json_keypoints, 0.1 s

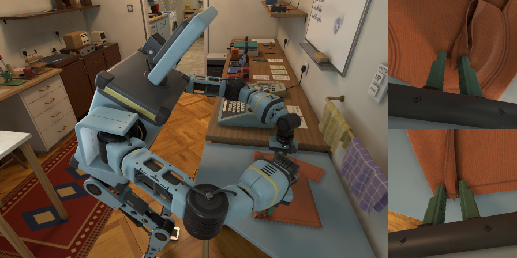R 552 -184 766, -13 0 -99, 99 0 -13, 20. L 627 95 766, -4 0 -100, -100 1 4, 20. Base. Camera 424 -732 1459, -18 82 -55, 98 19 -4
{"right": {"points": [568.2, -183.3, 885.1, 532.1, -183.8, 769.0, 572.1, -183.9, 763.5]}, "left": {"points": [631.6, 95.1, 885.6, 607.4, 95.2, 766.4, 647.2, 94.8, 765.0]}, "base": [0.0, 0.0, 0.000]}

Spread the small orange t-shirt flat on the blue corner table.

{"right": {"points": [570.0, -183.1, 884.4, 535.4, -183.9, 767.7, 575.4, -183.7, 762.8]}, "left": {"points": [633.3, 95.1, 885.7, 610.8, 95.2, 766.1, 650.6, 94.8, 765.2]}, "base": [0.0, 0.1, 0.000]}
